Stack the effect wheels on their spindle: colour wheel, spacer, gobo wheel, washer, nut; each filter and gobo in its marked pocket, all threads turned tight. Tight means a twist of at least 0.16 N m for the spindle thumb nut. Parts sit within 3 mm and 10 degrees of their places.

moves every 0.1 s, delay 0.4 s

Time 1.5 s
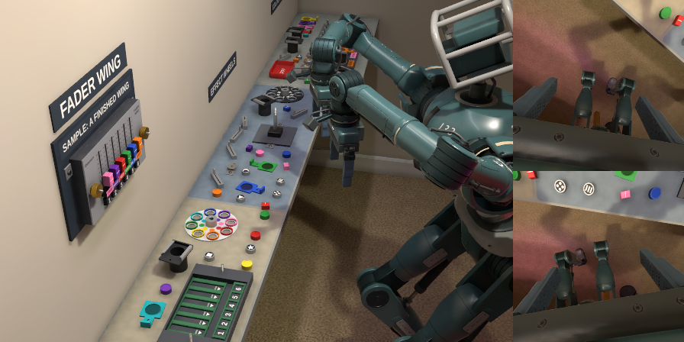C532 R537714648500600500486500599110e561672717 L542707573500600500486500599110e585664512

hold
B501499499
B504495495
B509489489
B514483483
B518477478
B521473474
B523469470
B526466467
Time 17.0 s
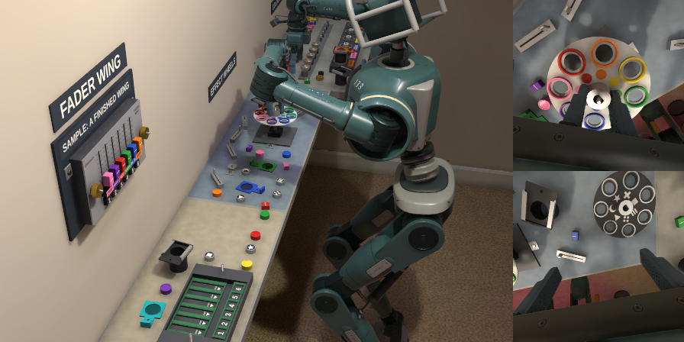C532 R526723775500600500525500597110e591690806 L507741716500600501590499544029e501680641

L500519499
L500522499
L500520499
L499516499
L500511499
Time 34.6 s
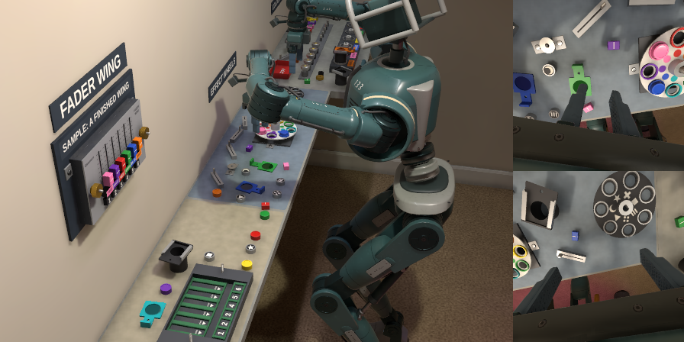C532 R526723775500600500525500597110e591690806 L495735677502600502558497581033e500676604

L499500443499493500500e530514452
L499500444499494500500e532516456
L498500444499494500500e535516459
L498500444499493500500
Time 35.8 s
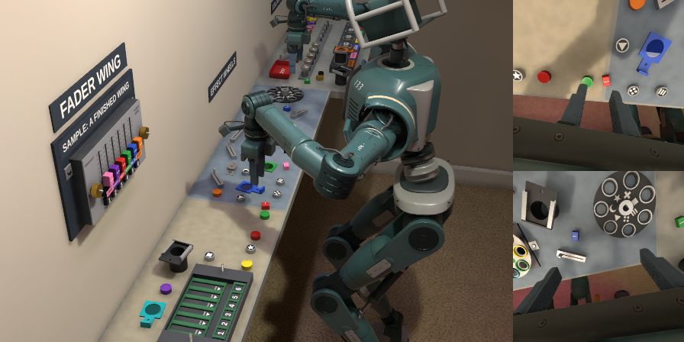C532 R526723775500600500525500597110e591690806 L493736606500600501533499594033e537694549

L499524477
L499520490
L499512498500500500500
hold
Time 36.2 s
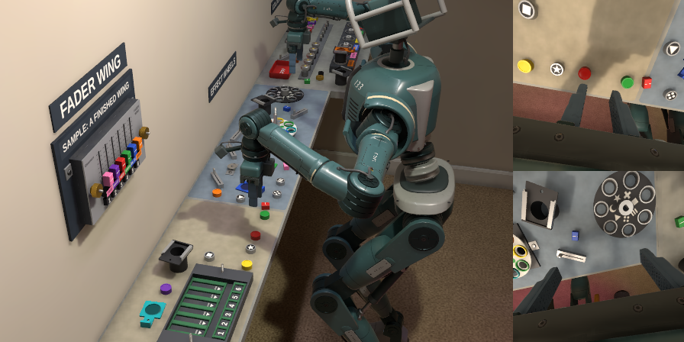C532 R526723775500600500525500597110e591690806 L492740583500600500523500597033e553704543

hold
hold
L500509499
L501519498
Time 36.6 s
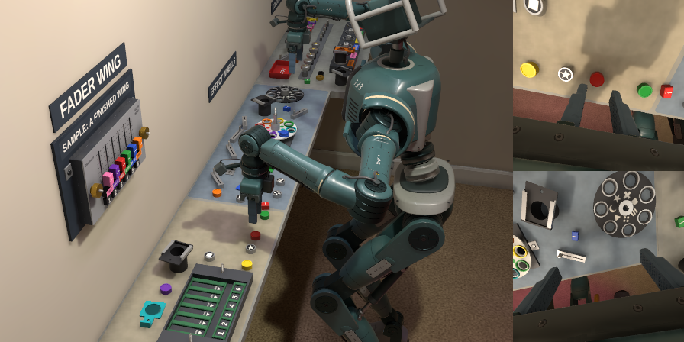C532 R526723775500600500525500597110e591690806 L492746580500600500523500597033e555706543

L502527498
L501528499
L500523499
L500515500
L500507500
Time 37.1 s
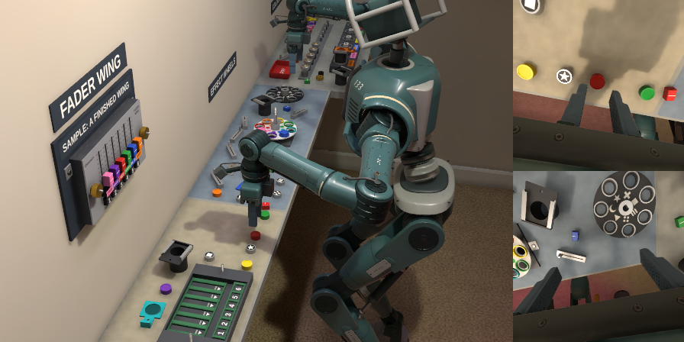C532 R526723775500600500525500597110e591690806 L492749580500600500523500597033e556706542

hold
hold
L500500500500500500483
hold
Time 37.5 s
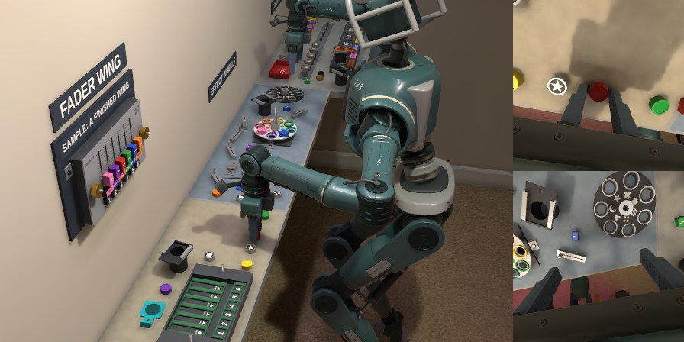C532 R526723775500600500525500597110e591690806 L492759579500600500523500597033e558707542

hold
hold
hold
hold
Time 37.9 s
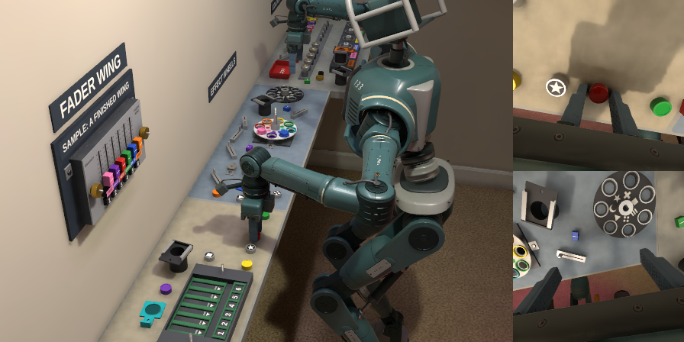C532 R526723775500600500525500597110e591690806 L492759579500600500523500597026e558707542

L500491500e500503501
L500480500e498503501
L500465500
L500457503
L500455514
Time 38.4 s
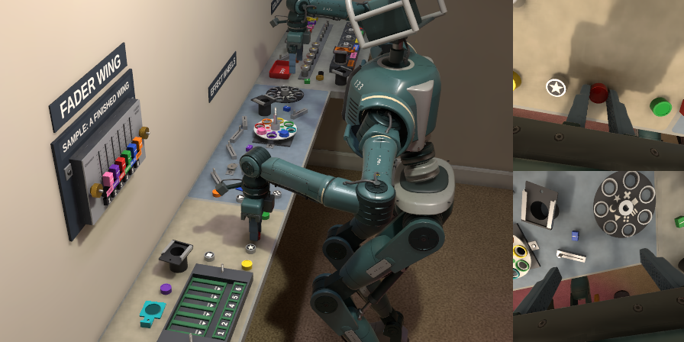C532 R526723775500600500525500597110e591690806 L493758579500600500523500597025e558707542

L501461528499501499500
L501476542499502499500
L501490551500503500500
L500499554501503500500
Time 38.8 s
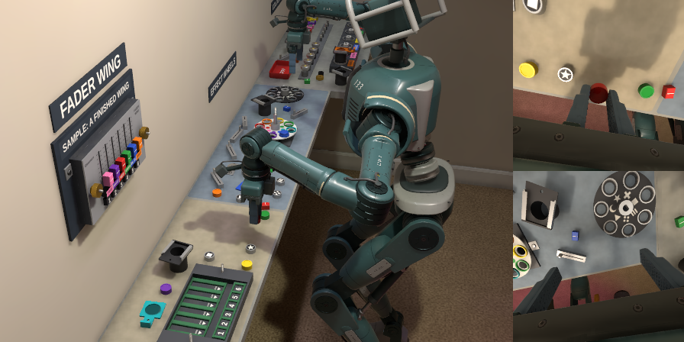C532 R526723775500600500525500597110e591690806 L492742582500600500523500597025e554705543

L500500555501503500500e466476517
L501501555501503500500
L501500555500503500500
L501501554500503500500
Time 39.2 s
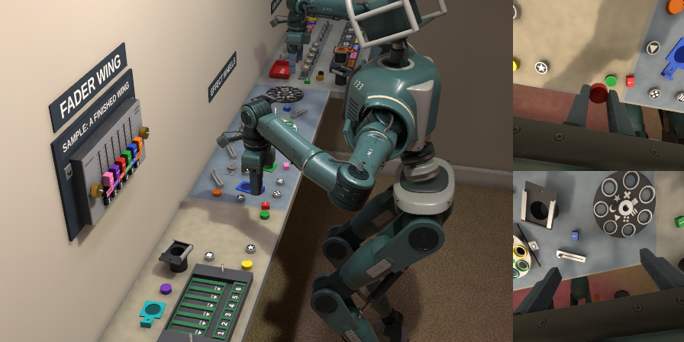C532 R526723775500600500525500597110e591690806 L493735598500600499526501597025e545699546

L500500555501503500500
L500500555501503500500
L500500555501503500500e466481541
L500500555500503500500e469481545
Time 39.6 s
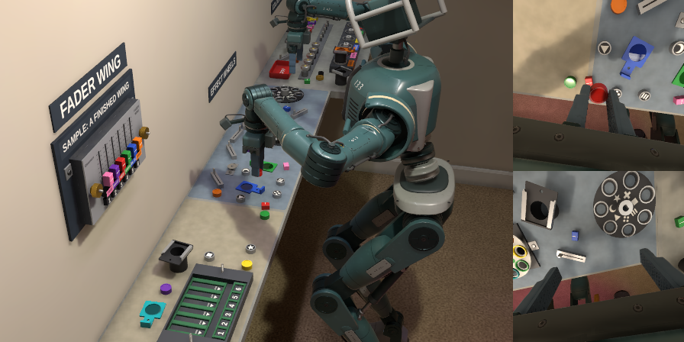C532 R526723775500600500525500597110e591690806 L493736621500600499530501595025e530690554

L500500555500503500500e472484547
L500500555501503500500e475489549
L500500554501503500500e479490549
L500500555501503500500
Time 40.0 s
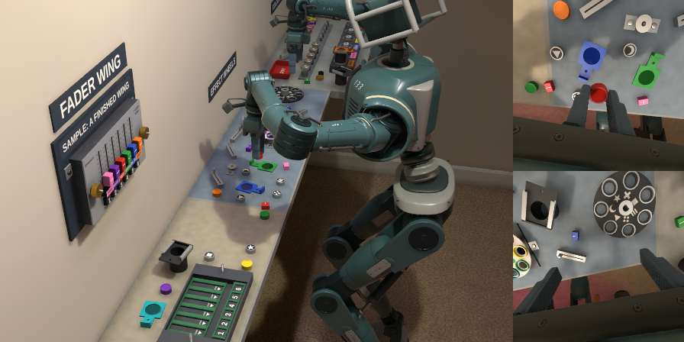C532 R526723775500600500525500597110e591690806 L493736647500600499535501594025e512679575

L500500555500503501500
L500500555500503501500
L500500555501503501500
L500500555501503500500
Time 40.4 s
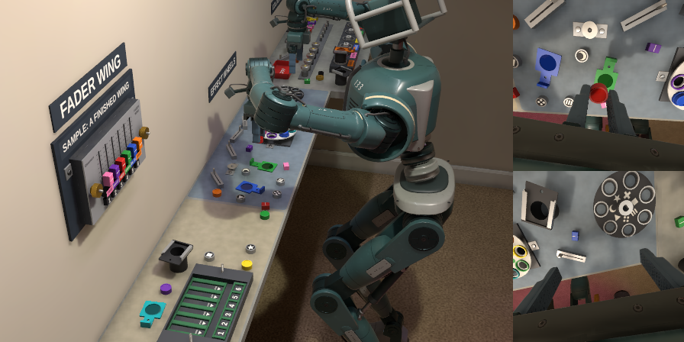C532 R526723775500600500525500597110e591690806 L494736670501600499539500592025e503675596

L499500555501503500500e500500554
L499501555501504500500
L500504552500504501500
L500516544
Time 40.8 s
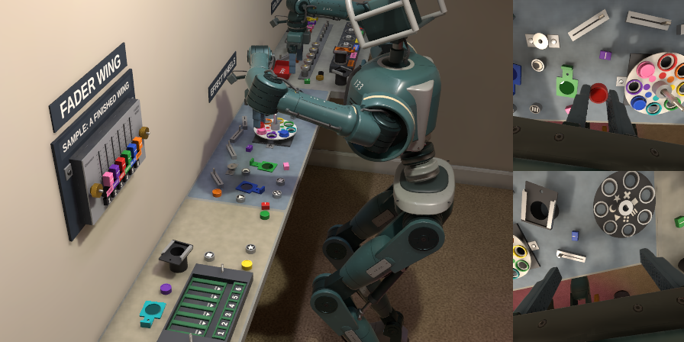C532 R526723775500600500525500597110e591690806 L494736693500600499543500590025e499675619

L499527533
L498529517501500500500
L499522506
L499512500
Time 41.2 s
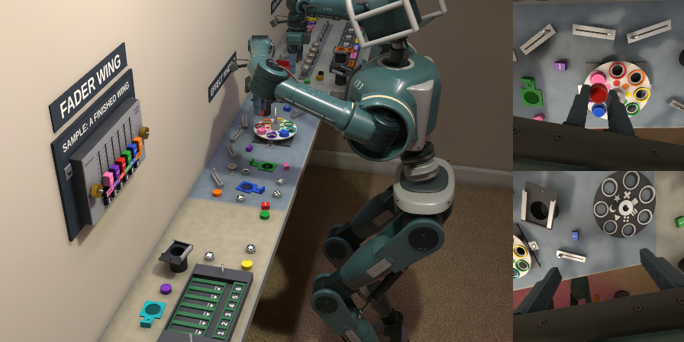C532 R526723775500600500525500597110e591690806 L495737713500600499547501588025e500677636

hold
hold
hold
hold
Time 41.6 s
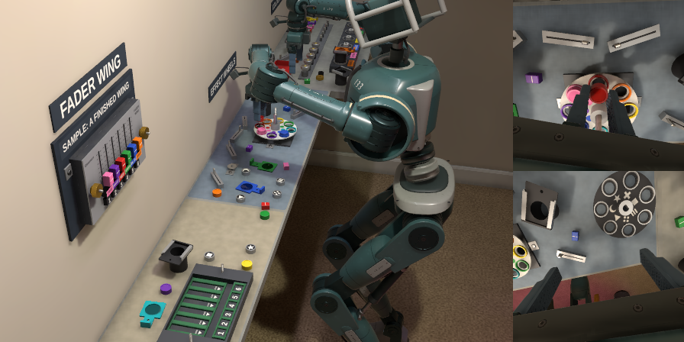C532 R526723775500600500525500597110e591690806 L494748719500600500547500588025e501684645

L500505500
L500511500
L501513500500501499500
L500511500500501498500
L500509500499500497500
L500509499499500497500
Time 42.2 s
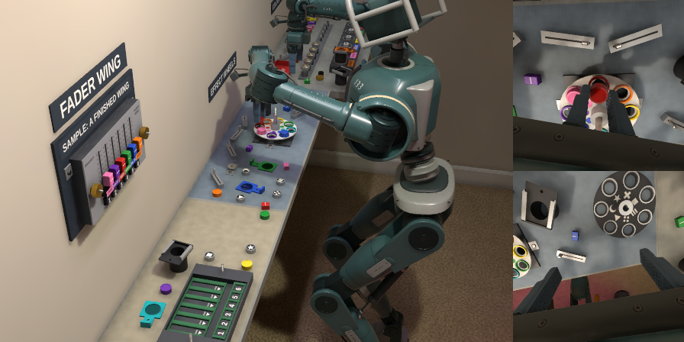C532 R526723775500600500525500597110e591690806 L494748719500600500547500588025e501684645

L500507499
hold
hold
L500503499
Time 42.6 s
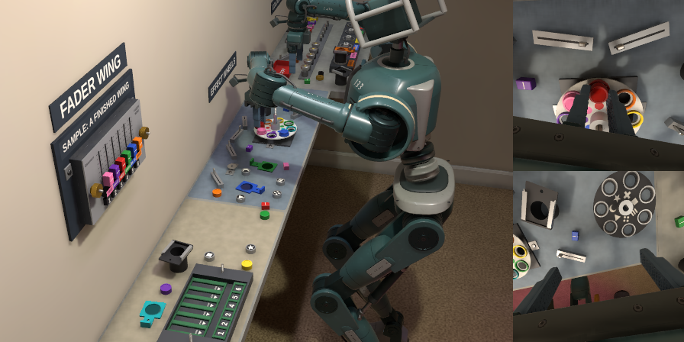C532 R526723775500600500525500597110e591690806 L494753719503600499547499588025e500687646

L500500499499500500510
L500500500499500500508
L500499500
hold
L500498500
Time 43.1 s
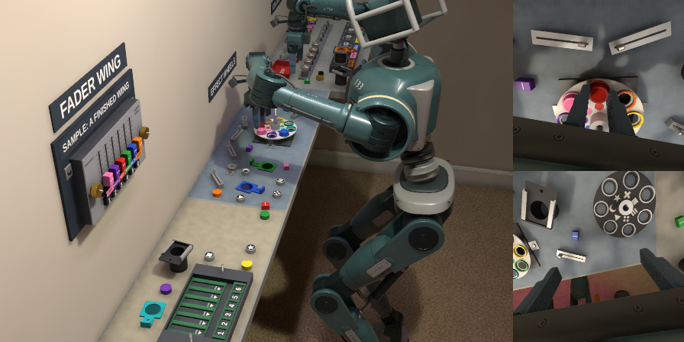C532 R526723775500600500525500597110e591690806 L494753719504600500548499588025e500687646

L500491500
L500480499
L501467493e503480492
L501460485
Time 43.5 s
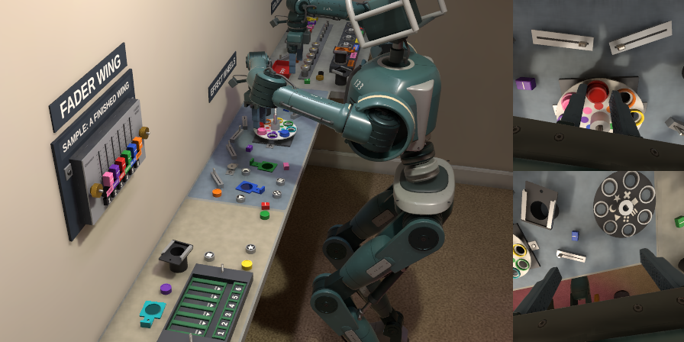C532 R526723775500600500525500597110e591690806 L494753719504600499548499588033e500687646

L502467469500498500500
L502481455500496500500
L502493445500496500500
L503498443500496500500
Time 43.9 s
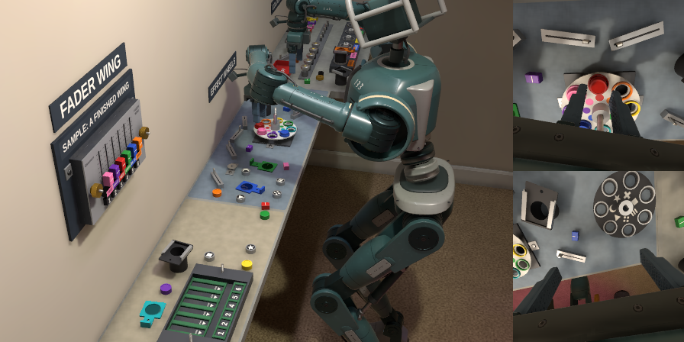C532 R526723775500600500525500597110e591690806 L494745718504600499547499588033e501683644

L503500443500496500500e501494444
L503501443499496500500
L503501443499496500500
L503501443499497500500
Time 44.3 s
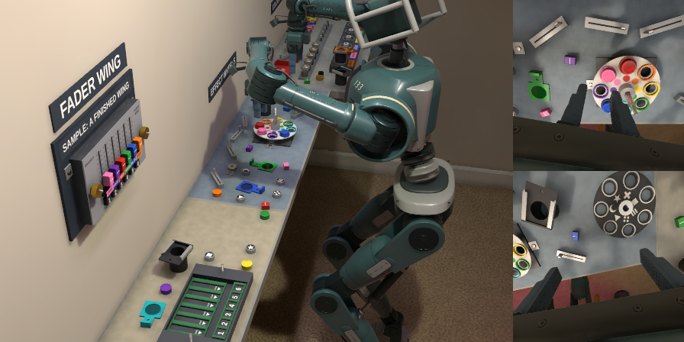C532 R526723775500600500525500597110e591690806 L495736702503600500544499590033e499676627

L503501444500497500500
L503501444500496500500e521505446
L503500444499496501500
L503500444499497501500
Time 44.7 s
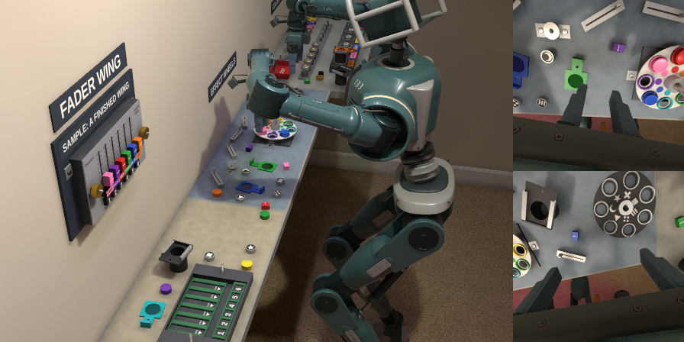C532 R526723775500600500525500597110e591690806 L496735675502600500538499592033e502676598

L503500444500497500500
L503500444500496500500
L503500444499496500500
L502500445499497501500
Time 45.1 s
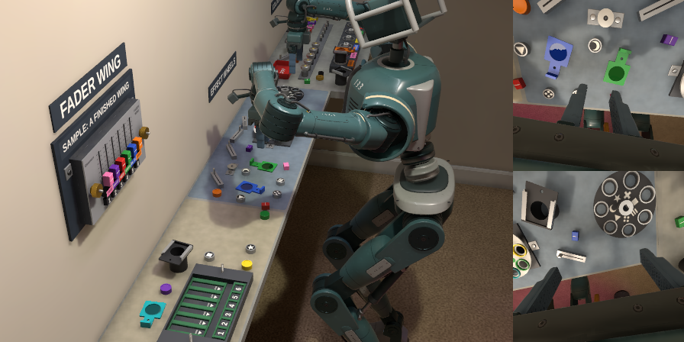C532 R526723775500600500525500597110e591690806 L497736655502600500534499594033e509678581

L502500444500497501500
L502502445500496500500
L502511451499496500500
L501521461
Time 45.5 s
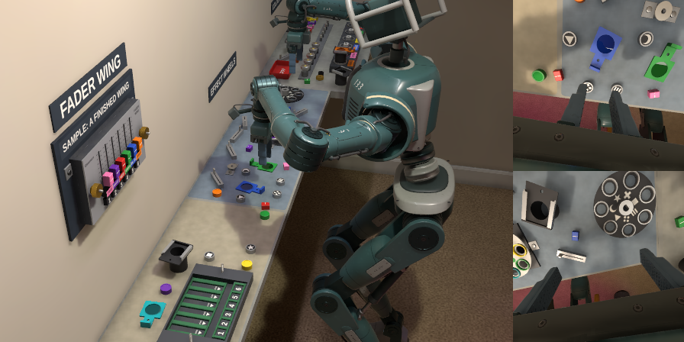C532 R526723775500600500525500597110e591690806 L498736628501600500528500596033e527689556

L501524477499499500500
L500521491
L499512499
hold
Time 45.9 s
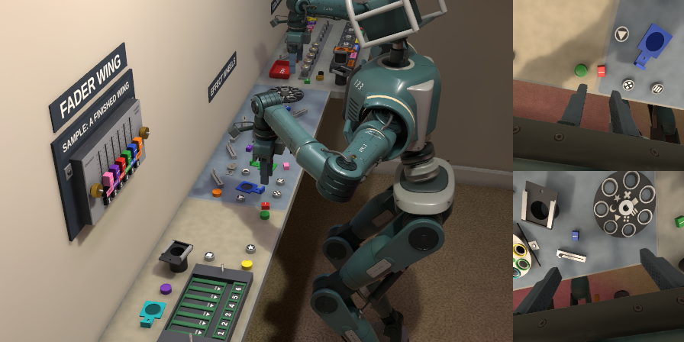C532 R526723775500600500525500597110e591690806 L499737609500600501524499597033e540697548

hold
hold
L500500500500503500500
L499500500500506500500
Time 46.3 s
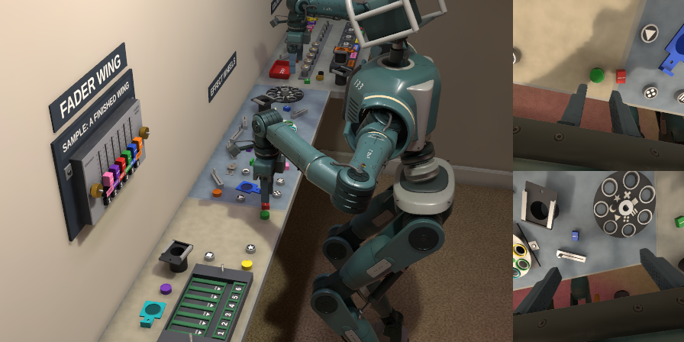C532 R526723775500600500525500597110e591690806 L499746603500600500523500597033e546701545

L499501499500511500500
L498501499501514500500
L499501499501517500500
L499501499500517500500
L499502500500518500500
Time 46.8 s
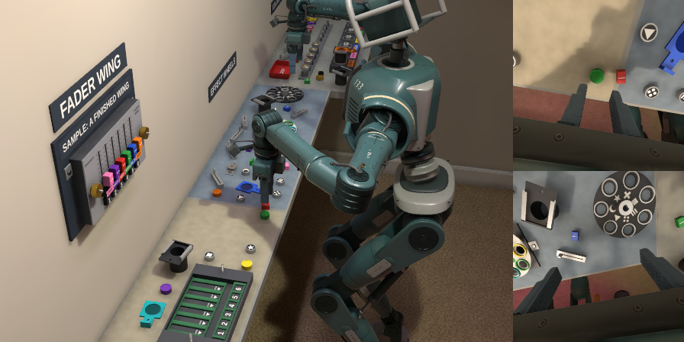C532 R526723775500600500525500597110e591690806 L499746603500600500529500596033e546701545

L498504500500518500500
L499509499500516501500
L499515499500513501500
L499522500500508500500
